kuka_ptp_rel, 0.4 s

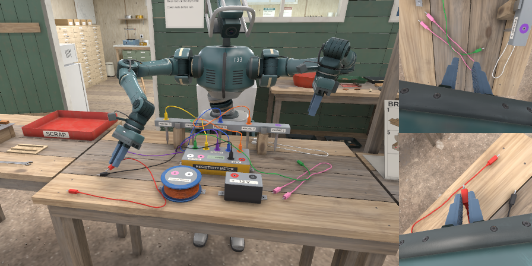R joints 95 39 -111 76 -124 65 86, 659 -332 106, 53 -37 -76, -57 -82 0, 12. L joints 109 60 -92 88 -71 101 -68, 468 327 258, -4 -17 -98, -99 17 1, 26. Torso joints 417. Base. Camera 1358 61 539, -91 -13 -40, -15 99 0

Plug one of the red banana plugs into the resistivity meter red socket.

R: PTP_REL {A1 2.44, A2 -1.14, A3 4.70, A4 -1.77, A5 22.56, A6 -3.55, A7 -38.48}
R: GRIP(0.0)
